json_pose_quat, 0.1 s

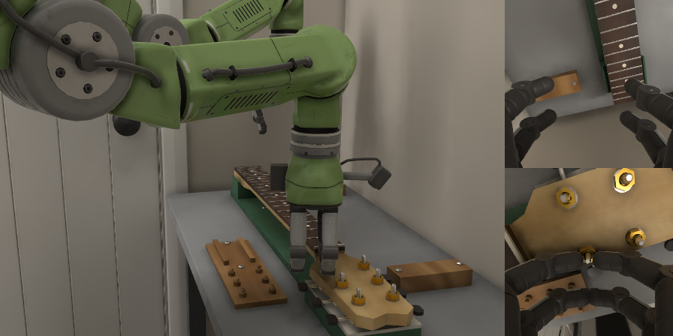R 389 -38 914, -1 0 -100, -27 -96 0, 7, tips 19 -12 131, 18 11 131, -18 6 129, -18 -6 129. L 482 413 1014, 0 0 -100, -97 26 0, 66, tips 19 41 146, 18 -41 146, -18 -41 146, -18 41 146. Base. Camera 159 -706 1222, 22 94 -24, 97 -23 0
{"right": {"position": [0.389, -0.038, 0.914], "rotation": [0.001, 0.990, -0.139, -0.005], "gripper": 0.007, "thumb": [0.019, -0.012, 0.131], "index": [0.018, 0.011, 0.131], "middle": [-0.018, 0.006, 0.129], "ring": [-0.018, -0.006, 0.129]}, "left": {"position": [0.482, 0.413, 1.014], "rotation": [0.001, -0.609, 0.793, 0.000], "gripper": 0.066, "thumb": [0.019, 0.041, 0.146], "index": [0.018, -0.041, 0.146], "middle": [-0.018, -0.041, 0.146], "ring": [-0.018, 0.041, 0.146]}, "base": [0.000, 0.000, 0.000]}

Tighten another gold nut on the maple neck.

{"right": {"position": [0.390, -0.038, 0.914], "rotation": [0.001, 0.986, -0.165, -0.005], "gripper": 0.000, "thumb": [0.019, 0.005, 0.119], "index": [0.018, -0.015, 0.111], "middle": [-0.018, -0.015, 0.113], "ring": [-0.018, 0.015, 0.113]}, "left": {"position": [0.482, 0.412, 1.014], "index": [0.018, -0.042, 0.146], "middle": [-0.018, -0.042, 0.146], "ring": [-0.018, 0.042, 0.146]}}
